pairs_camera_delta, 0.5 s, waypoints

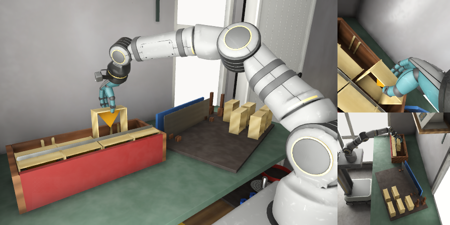R -202 -15 755, 0 95 31, -63 -24 74, 38, tips 13 14 104, 20 65 105, 5 64 105. Base. Camera 428, 2 -95 -30

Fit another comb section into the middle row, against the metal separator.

position x=-13 y=+71 z=+21 rotation rx=-4.1 ry=+0.8 rz=-2.7 grip=-14 thumb thumb_x=+0 thumb_y=+7 thumb_z=-1 index index_x=+0 index_y=-3 index_z=+0 middle middle_x=+0 middle_y=-4 middle_z=-1 | base forward=+0 left=+0 turn_left=+0.0
